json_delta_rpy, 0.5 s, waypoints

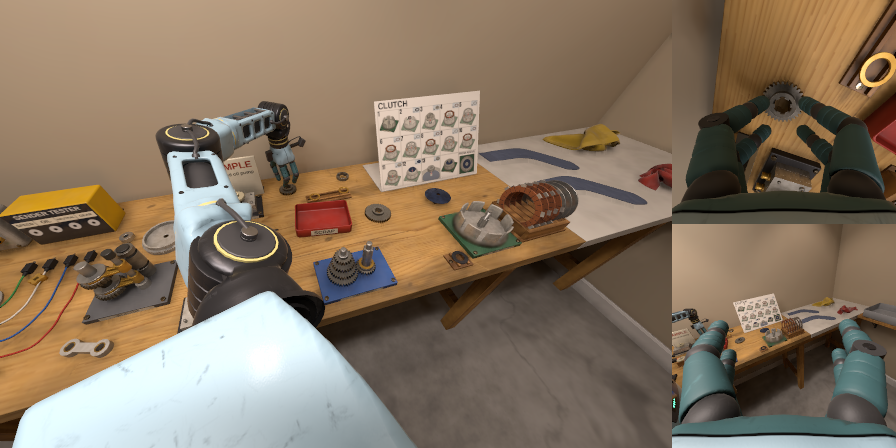R 335 -337 1349, 67 74 -7, 73 -68 -9, 112, tips 19 -66 131, 19 66 131, -19 66 131, -19 -66 131. L 286 736 936, 3 6 -100, 13 -99 -5, 29, tips 18 22 131, 19 -23 131, -19 -23 131, -19 23 131. Base. Head 59 46. Camera 93 71 1395, 36 60 -72, 86 -51 0

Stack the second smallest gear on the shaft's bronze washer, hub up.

{"right": {"position": {"x": -0.5, "y": -0.2, "z": 0.1}, "rotation": {"roll": 0.0, "pitch": -0.1, "yaw": 0.0}}, "left": {"position": {"x": 0.3, "y": 2.7, "z": -28.8}, "rotation": {"roll": -3.4, "pitch": 1.7, "yaw": 0.1}, "index": {"index_x": 0.0, "index_y": -0.4, "index_z": 0.2}, "middle": {"middle_x": 0.0, "middle_y": 0.4, "middle_z": -0.1}, "ring": {"ring_x": 0.0, "ring_y": 0.1, "ring_z": -0.1}}, "base": {"forward": 0.1, "left": -0.1, "turn_left": 0.0}}
